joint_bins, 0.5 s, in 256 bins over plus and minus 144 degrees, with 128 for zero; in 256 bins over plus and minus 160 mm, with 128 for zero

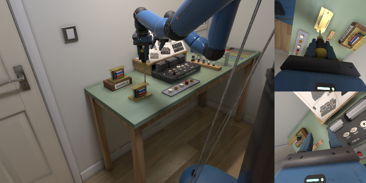R joints 35 1 123 0 -89 -149, 448 -476 236, 45 -32 -83, -84 -45 -28, 50. L joints -50 49 53 0 -102 -60, 476 -254 234, 0 1 -100, 94 -33 0, 30. Torso joints 797. Base. Camera 211 691 538, 28 -84 -47, -96 -28 -7

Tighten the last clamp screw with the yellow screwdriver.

128 128 128 128 128 128 136 128 127 129 128 128 72 0 128 128 128 128
